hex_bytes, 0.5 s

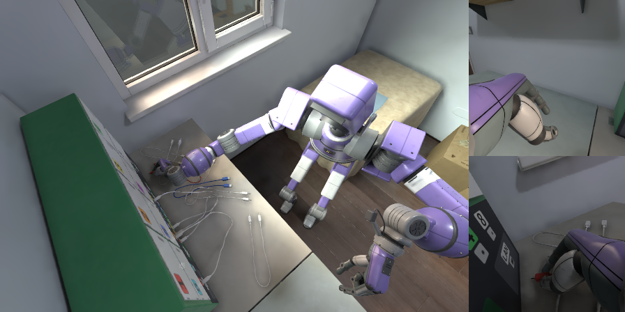R -484 975 552, -76 64 -6, -8 1 100, 0, tips 12 38 124, 17 58 125, 7 44 65, -10 42 57. L 238 704 46, -60 79 -9, 9 19 98, 13, tips 15 -27 124, 15 -67 125, 6 -44 74, -10 -40 66. Base. Camera 1006, -6 84 54, 100 7 0

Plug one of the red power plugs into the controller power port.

7D77BC4DF8D3807752FFF80080080080080080080180E7F97FF81C7ED800800800800800800DD5800800800800800800800800800800800800800800800
